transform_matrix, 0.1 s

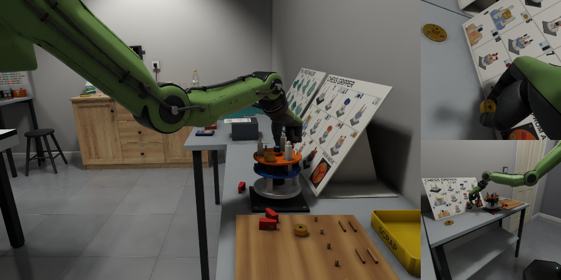R 692 -146 77, -1 -7 -100, 99 13 -1, 11, tips 15 29 124, 15 64 125, 7 44 64, -10 43 57. Base. Camera 55 -676 352, 56 78 -27, 81 -59 -5
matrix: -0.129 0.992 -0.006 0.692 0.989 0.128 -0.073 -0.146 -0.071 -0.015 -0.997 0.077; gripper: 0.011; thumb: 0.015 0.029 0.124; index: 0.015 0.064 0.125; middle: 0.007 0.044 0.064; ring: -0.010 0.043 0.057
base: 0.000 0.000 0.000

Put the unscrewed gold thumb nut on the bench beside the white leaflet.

matrix: -0.128 0.992 0.006 0.701 0.989 0.128 -0.070 -0.143 -0.070 -0.003 -0.998 0.038; gripper: 0.000; thumb: 0.017 0.041 0.121; index: 0.017 0.052 0.122; middle: 0.007 0.045 0.063; ring: -0.010 0.044 0.056
